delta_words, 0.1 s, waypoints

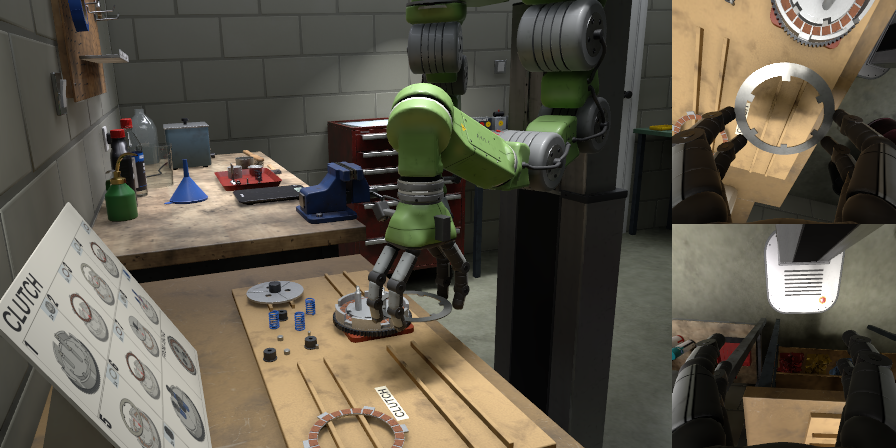R 197 374 1285, 0 100 0, 38 0 -93, 126, tips 18 -74 147, 18 74 147, -18 74 147, -18 -74 147. L 104 320 738, 0 100 -1, 82 1 58, 106, tips 18 62 146, 18 -61 146, -18 -53 147, -18 54 147. Base. Camera 430, -1 26 97, 100 4 0

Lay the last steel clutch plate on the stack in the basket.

R right 0 tipaway 0 L left 30 away 92 tipaway 1 ccw 3 close 15t500498501i500504501m500498500r500502500 B500500500
